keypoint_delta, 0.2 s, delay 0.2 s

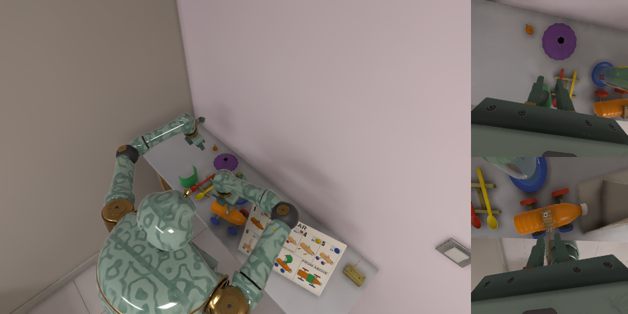R -44 1053 599, 2 100 3, 85 0 -53, 20. L -187 1007 927, 22 96 18, 63 0 -77, 24. Base. Camera 1230, 0 76 65, 100 0 0

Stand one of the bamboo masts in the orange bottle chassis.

R501474500500499500500499500 L500500500500501501500501501
